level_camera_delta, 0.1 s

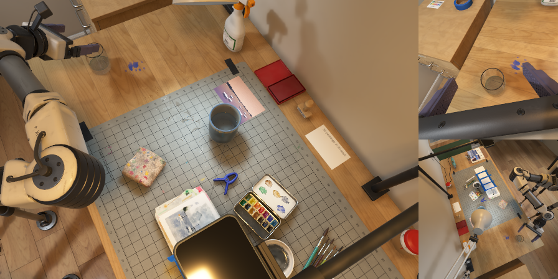R -326 639 564, 40 63 66, 85 0 -52, 110. Camera 798, 5 92 39, 100 -5 0

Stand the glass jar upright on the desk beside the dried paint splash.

done
